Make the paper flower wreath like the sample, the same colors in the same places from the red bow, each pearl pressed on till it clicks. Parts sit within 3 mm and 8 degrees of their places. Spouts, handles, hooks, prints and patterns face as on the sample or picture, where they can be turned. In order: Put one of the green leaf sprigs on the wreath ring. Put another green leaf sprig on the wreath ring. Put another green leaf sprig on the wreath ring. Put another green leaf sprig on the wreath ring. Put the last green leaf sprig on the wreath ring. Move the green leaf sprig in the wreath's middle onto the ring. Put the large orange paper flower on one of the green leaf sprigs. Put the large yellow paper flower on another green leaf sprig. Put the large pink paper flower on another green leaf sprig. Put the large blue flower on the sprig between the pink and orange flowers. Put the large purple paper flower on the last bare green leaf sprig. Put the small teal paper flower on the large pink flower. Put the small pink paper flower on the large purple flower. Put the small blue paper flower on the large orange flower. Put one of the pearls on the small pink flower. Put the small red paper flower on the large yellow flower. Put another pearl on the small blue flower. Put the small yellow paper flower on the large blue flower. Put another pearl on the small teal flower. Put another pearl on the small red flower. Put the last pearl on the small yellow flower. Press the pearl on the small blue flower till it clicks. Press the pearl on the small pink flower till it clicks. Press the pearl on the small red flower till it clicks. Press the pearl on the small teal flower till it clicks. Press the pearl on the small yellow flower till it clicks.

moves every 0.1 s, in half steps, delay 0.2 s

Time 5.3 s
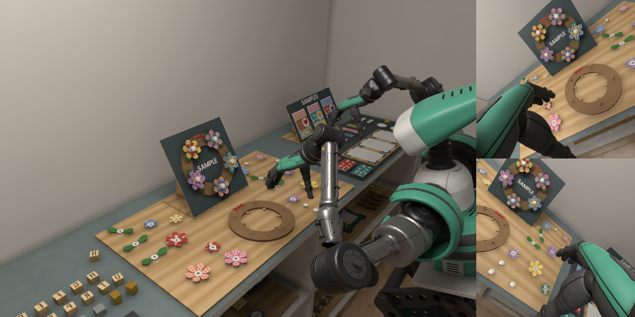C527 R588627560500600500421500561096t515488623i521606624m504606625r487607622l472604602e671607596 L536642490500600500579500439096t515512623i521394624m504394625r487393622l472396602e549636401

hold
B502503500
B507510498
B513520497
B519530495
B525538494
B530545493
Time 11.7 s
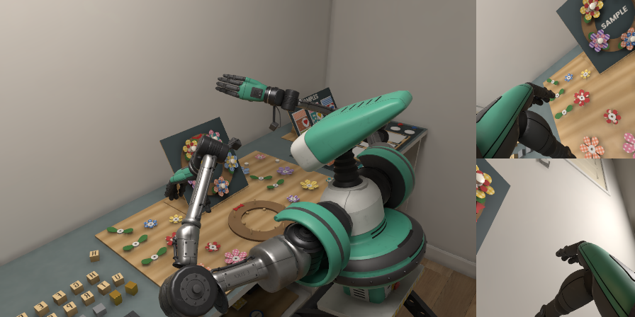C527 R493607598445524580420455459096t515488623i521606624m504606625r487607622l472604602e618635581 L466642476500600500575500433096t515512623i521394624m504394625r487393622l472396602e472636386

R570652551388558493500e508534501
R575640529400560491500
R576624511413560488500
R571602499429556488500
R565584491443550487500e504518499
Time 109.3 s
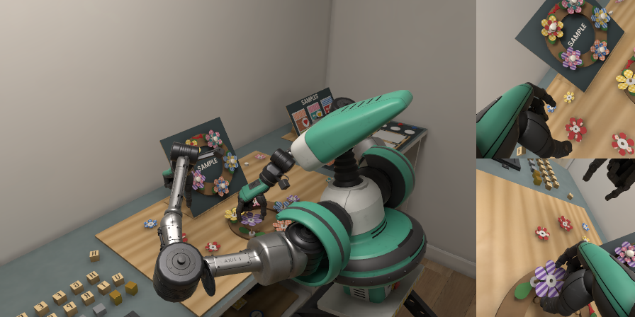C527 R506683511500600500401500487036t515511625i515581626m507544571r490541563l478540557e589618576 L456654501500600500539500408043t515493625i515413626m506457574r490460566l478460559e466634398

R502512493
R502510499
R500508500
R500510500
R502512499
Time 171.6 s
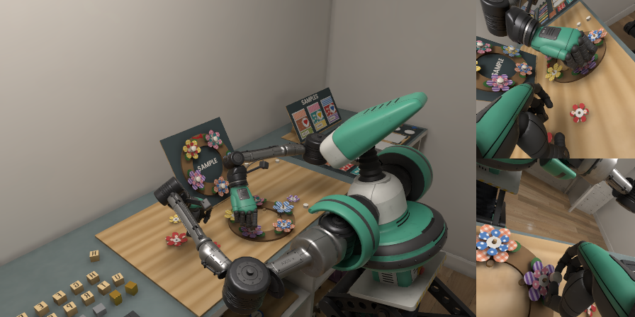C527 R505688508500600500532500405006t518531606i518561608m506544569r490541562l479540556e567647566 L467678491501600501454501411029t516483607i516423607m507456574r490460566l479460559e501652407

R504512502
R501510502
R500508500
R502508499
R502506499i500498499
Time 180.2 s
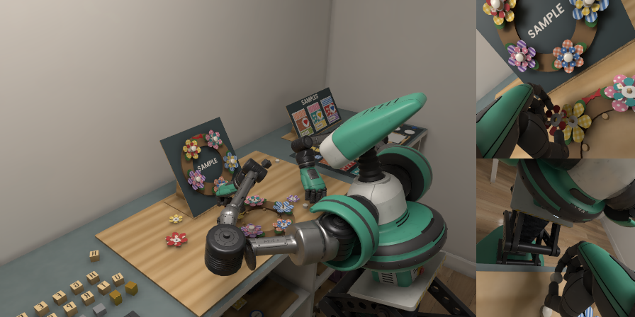C527 R565690542500600500532500405006t518531606i518561608m506543571r490541563l479540557e624651606 L490686531499600501581502442023t516480607i517427607m507456570r490459563l479460556e488648433

hold
L504504505500498500500
L509508508
L510514510
L509516508
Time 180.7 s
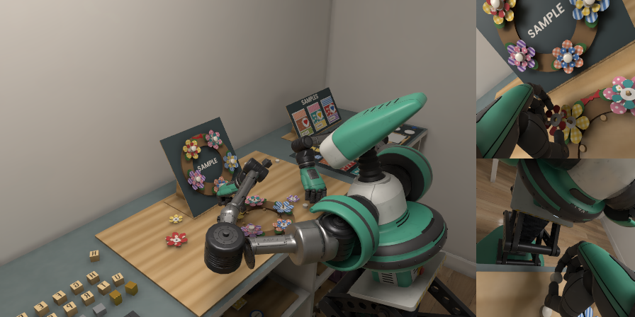C527 R565690542500600500532500405006t518531606i518561608m506543571r490541563l479540557e624651606 L491687532498600501582502443023t516480607i517427607m507456570r490459563l479460556e488648435

L507514505
L504512502
L501510502
L500508500
L500510500
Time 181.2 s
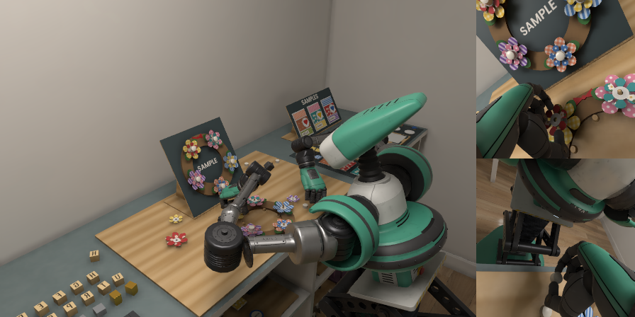C527 R565690542500600500532500405006t518531606i518561608m506543571r490541563l479540557e624651606 L493691533499600501582502443023t516480607i517427607m507456570r490459563l479460556e487649436

L500510500
L502510499
L502508499i500501500
Lt500499500
L500500500t500501500i500499500
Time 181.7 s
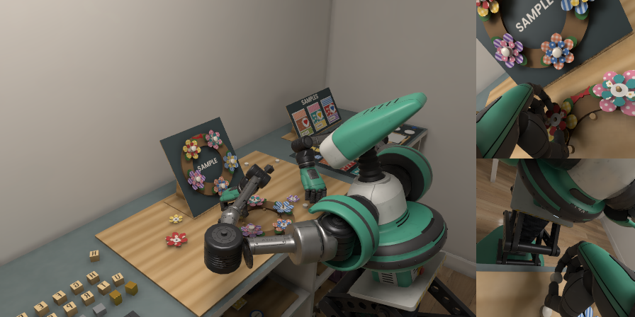C527 R565690542500600500532500405006t518531606i518561608m506543571r490541563l479540557e624651606 L493694533499600501582502443023t516479607i517427607m507456570r490459563l479460556e487651436

Lt500502500i500499500
Lt499503500i500498500
Lt499503500i500497500
Lt500502500m500500501r500500501l500500501
Lm500500503r500500502l500500502
hold
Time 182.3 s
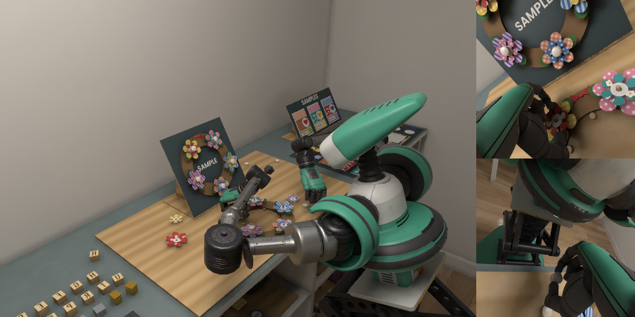C527 R565690542500600500532500405006t518531606i518561608m506543571r490541563l479540557e624651606 L493694533499600501582502443027t516482607i516425608m507456570r490459563l479460556e487651436

Lm500500503r500500502l500500502
L500498500
L500490500r500501501
R500498500 L499480498t500501500i500499500
R497492497 L494468492500502500500
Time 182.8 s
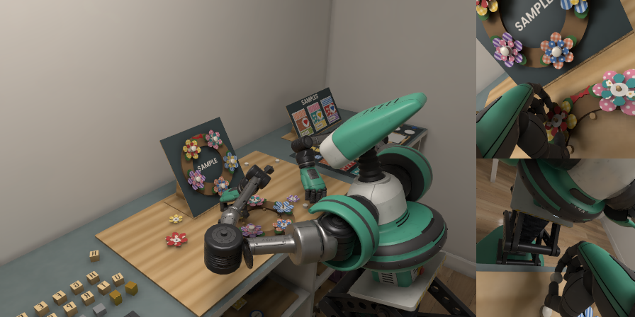C527 R565690542500600500532500405006t518531606i518561608m506543571r490541563l479540557e624651606 L492693533499600501582502443028t516483607i516423608m507456574r490459565l479461559e487651436

R492486494 L486460486500504500500
R480482482 L469464468500508500500
R465482469 L451472452500510500500
R448488455e433486485 L437484438500512500500
R436494447e417486474 L427492433500514500500
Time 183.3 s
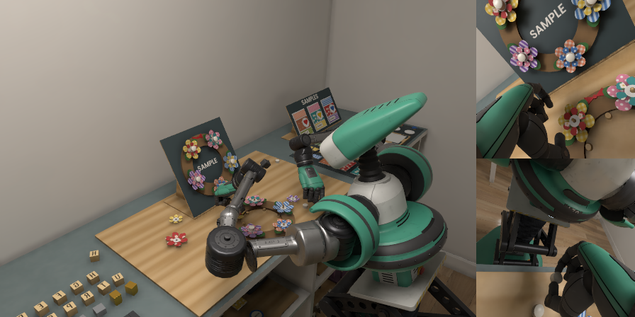C527 R562687540500600500532500405006t518531606i518561608m506543571r490541563l479540557e621650606 L487685528498600501579502439029t516484607i516423608m507456574r490460566l479461559e489649431

R429498439e412490468 L420498436500514500500
R427498436e410494460 L416498447500512500500
R428500440e418494456 L418500472500512500500
R432500445e425496453 L419498499500512500500
R442502451e440498458 L422500530500512500500
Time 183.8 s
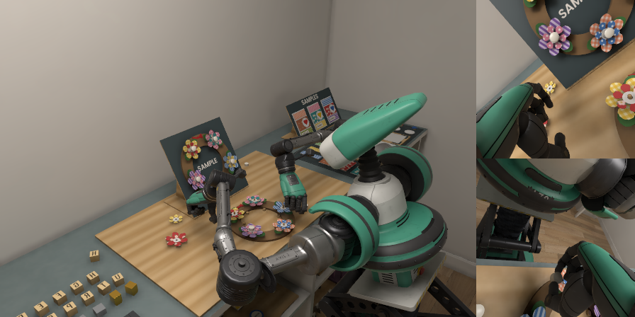C527 R544686524501600500532500405006t518531606i518561608m506543571r490541563l479540557e599647598 L466683513499600501572502430029t516484607i516423608m507456574r490460566l479461559e497652412

R454500463e457496466 L424500552501512502500e468492559
R470500476e473498476 L429506565500514503500
R483498485e486498486 L435510569500514503500
R494500492 L451522558500510500500
L464530542501508502500
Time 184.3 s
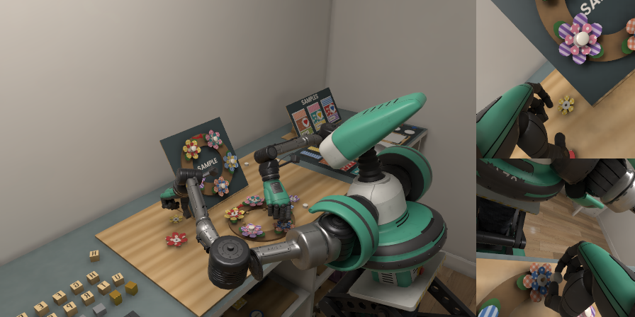C527 R531686513501600500532500405006t518531606i518561608m506543571r490541563l479540557e583646587 L444685526499600501561501421029t516484607i516423608m507456574r490460566l479461559e490650428

L481528524501506502500
L493520511
L500510503
hold
hold
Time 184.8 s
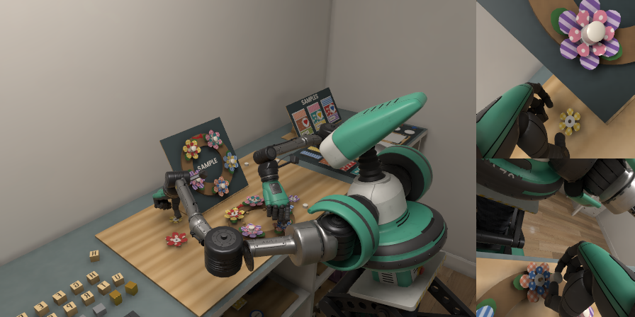C527 R530687513501600500532500405006t518531606i518561608m506543571r490541563l479540557e583646587 L438691532500600501558501418029t516484607i516423608m507456574r490460566l479461559e488652435

R507504505
R513510507 L503500500
R513514507 L505508503
R512516506 L509518505
R508516504 L511522507
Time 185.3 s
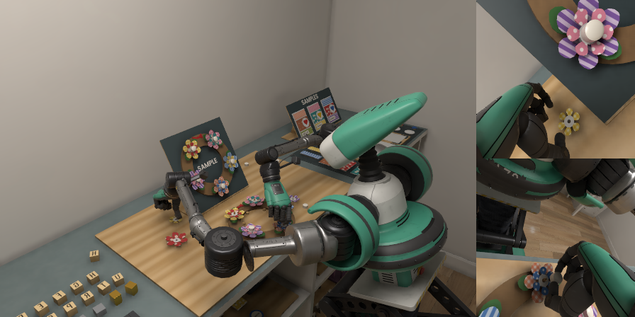C527 R532688514500600500532500405006t518531606i518561608m506543571r490541563l479540557e585647589 L439692532499600501558502418029t516484607i516423608m507456574r490460566l479461559e488652435

R504512502 L507524505
R502510499 L504524502
R500508500 L503524500
R500508500 L500520500
R500508500 L500514500t500498500i500503500
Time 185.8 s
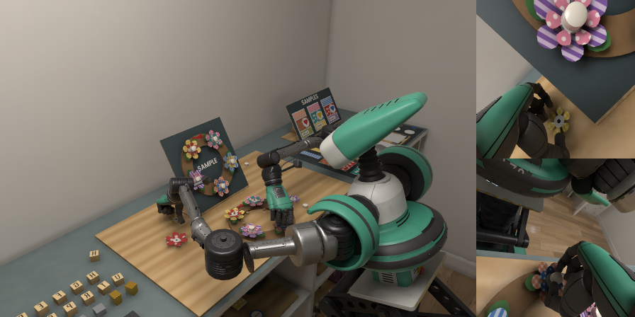C527 R533692515501600500532500405006t518531606i518561608m506543571r490541563l479540557e586648590 L440698534499600501558502418029t516484607i516423608m507456574r490460566l479461559e488654435

Ri500499500 Lt500495500i500505500
Rt500499500i500501500 Li500505500
Rt500498500 Lt501495500i501505500
Rt500497501i500502500 Lt500501500i500501500
Rt500497500i500503500 Lt500500499i500501499m500500499r500500499l500500499
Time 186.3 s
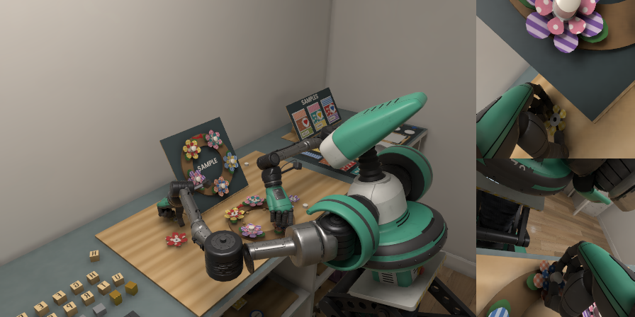C527 R533693515500600500532500405008t518530607i518562608m506543571r490541563l479540557e586649590 L440700534499600501558501418023t516480607i517427608m507456574r490460566l479461559e488655435

Rt499495500i499507500m500500501 Lm500500498r500499498l500500498
Rt499495499i499507499m500500502r500500502l500499501 Lt500498499i500502499m500500497
Rm500500503l500500502 Lr500499498
Rl500500502 Lt500499500
Ri500501500r500499501l500500502 Ll501500499
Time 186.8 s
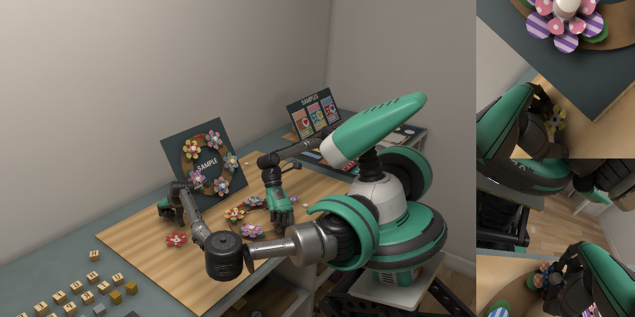C527 R533693515500600500532500405017t517524606i517569608m506543572r490541564l479540557e586649590 L440700534499600501558501418023t516480606i517427607m507456572r490459564l478460558e488655435

Rm500500501r500499501 Lm500500499
Rl500499501
R500490500
R501480502t500502500i500498500
R501470507500504500500i500499500m500500499l500500499e509480505 L502494499
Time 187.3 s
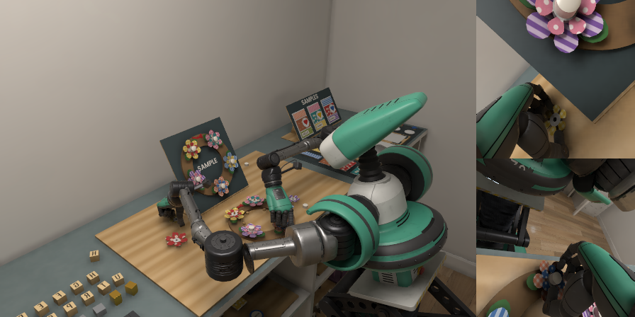C527 R533693515501600500532500405019t517523606i517571607m506543574r490540566l479539560e586649590 L440700534499600501558501418023t516480606i517427607m507456570r490459563l479460557e488655435

R501462517500508500500i500499500m500501500l501500500 L502484499500502500500
R502466540500514500500i500499500m500500499l500500499 L502468499500506500500
R503476564500520500500m500500501l501500500 L502454496500512500500
R503484586500524500500m500500499r500500499l500500499 L508448488500522500500
R503492598500528500500m500500501r500500501l500500501e568498540 L515450475500530500500
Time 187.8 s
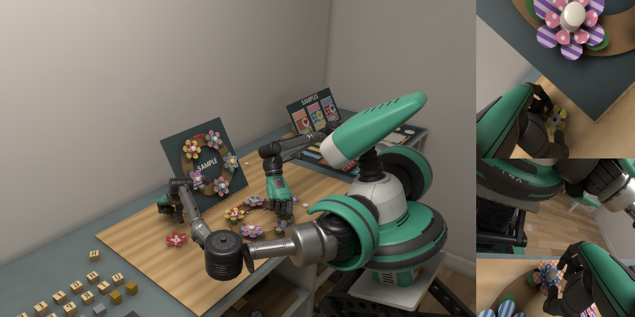C527 R533685521500600500524500403016t517525606i517569607m506544574r490540566l479539559e589646592 L441696533499600501555501416023t516480606i517427607m507456570r490459563l479460557e488654434

R504498603500530500500e566496534 L526462456500536500500
R505498601500528500500l500500501 L539478443500542500500
R505498601502528499500 L552492450500544500500
R504500603502528499500 L566498464499544498500
R502500604500530500500e551502515 L582502487499548498500
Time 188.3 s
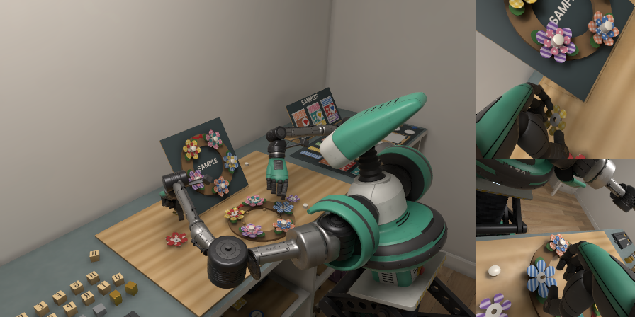C527 R534683548500600499498499400016t517525606i517569607m506543574r490540566l479539560e607646602 L447686523499600502526502403023t516480606i517427607m507456570r490459563l479460557e490653426

R502500604500530500500e546498512 L596502507499552498500e504498492
R504500603503528500500e539500507 L600502522499556498500e495496507
R504500603503528500500e533502506 L601500532500558497500e490498526
R504500603500528500500e527502504 L600502537500558497500
R504500603500528500500e521502504 L600502537499558498500
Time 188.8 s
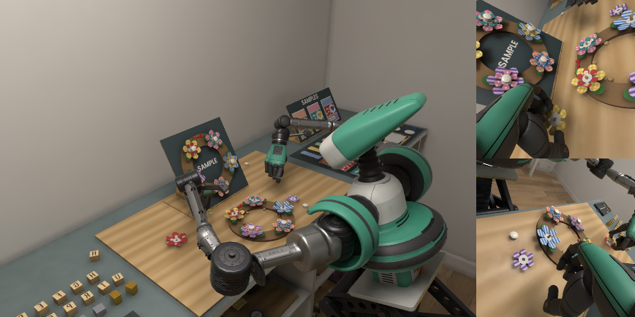C527 R535683579500600500468500405016t517525606i517569607m506544574r490540566l479539560e622647606 L474686524500600502473502404023t516480606i517427607m507456570r490459563l479460557e491653423

R502500604502530499500e514500501 L600500537499556498500
R502498604502530499500e508500501 L597500537500556500500
R504498603501528502500e503498500 L597500537500556500500
R505500601501528502500 L597502537499556498500
R502500601502530499500 L597498537500558497500
